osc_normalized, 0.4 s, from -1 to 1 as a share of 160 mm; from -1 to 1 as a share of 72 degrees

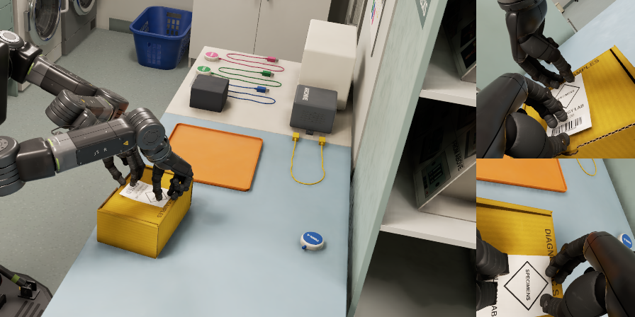R 613 -114 970, -8 -10 -99, 65 75 -13, 20, tips 15 30 124, 24 65 125, 6 65 126, -10 40 66, -21 39 60. L 511 -93 973, 31 0 -95, -95 -1 -31, 12, tips 15 -33 125, 24 -61 125, 6 -60 125, -10 -40 66, -22 -39 60. Base. Camera 904 -1342 1853, -9 85 -52, 98 18 12

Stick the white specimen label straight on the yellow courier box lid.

[0.000, 0.000, 0.000, 0.000, 0.000, 0.000, 0.50, 0.000, 0.000, 0.000, 0.000, 0.000, 0.000, 0.000, 0.001, -0.007, 0.000, 0.000, 0.000, 0.000, 0.000, 0.000, -0.009, -0.001, -0.002, 0.000, 0.000, 0.000, 0.76, 0.000, 0.000, 0.000, 0.000, 0.000, 0.000, 0.000, 0.000, 0.000, 0.000, 0.000, 0.000, 0.000, 0.000, 0.000, 0.000, 0.000, 0.000]
